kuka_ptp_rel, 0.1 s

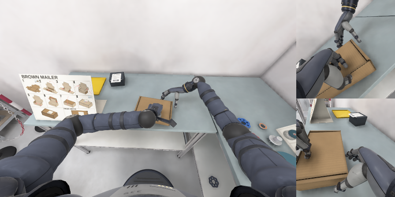R joints 45 25 -33 65 83 -80 -27, 573 -128 917, -40 30 -87, 61 79 0, 92, tips 15 -6 125, 21 101 125, 4 100 125, -13 101 121, -28 100 104. L joints 51 20 -82 116 11 -82 74, 456 -54 931, 14 -12 -98, -95 27 -17, 12, tips 16 -27 122, 17 -64 122, 6 -44 71, -10 -40 63, -21 -39 57. Torso joints 760. Base. Head 1 49. Camera 126 2 1468, 66 2 -75, 2 -100 0

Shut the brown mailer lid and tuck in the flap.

R: GRIP(91.6)
L: GRIP(9.6)
L: SET_thumb({thumb_x -0.4, thumb_y 2.1, thumb_z 1.0})
